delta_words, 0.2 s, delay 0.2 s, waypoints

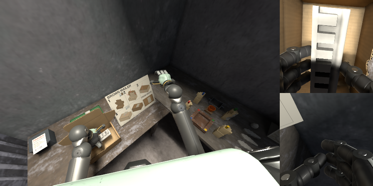R 135 412 538, -16 25 95, -4 -97 24, 0, tips 0 -9 145, 23 2 146, 0 6 148, -23 2 146. L -278 683 181, 3 99 16, 64 11 -76, 38, tips 0 28 144, 23 -28 146, 0 -28 146, -23 -28 146. Base. Camera 795, 0 75 66, 100 0 0

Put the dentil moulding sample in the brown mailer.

R right 0t500502499i500500500m500497499r500500500 L down 70 tipnear 7 tipleft 1 close 15t500481494i500512497m500512497r500512498 B500500500
